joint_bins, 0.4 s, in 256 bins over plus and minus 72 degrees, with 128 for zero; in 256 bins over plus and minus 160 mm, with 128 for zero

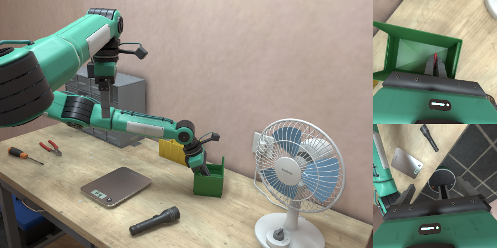R joints 107 10 -86 85 -74 98 -104, 565 49 409, 0 0 -100, 0 -100 0, 110. L joints 66 11 -51 28 49 -56 -3, 898 242 51, 46 -7 -89, -23 -97 -4, 8. Torso joints 767. Camera 644 -815 713, 14 91 -38, 99 -13 4

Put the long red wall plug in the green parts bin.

128 128 128 128 128 128 128 255 128 127 128 126 128 130 127 51 128
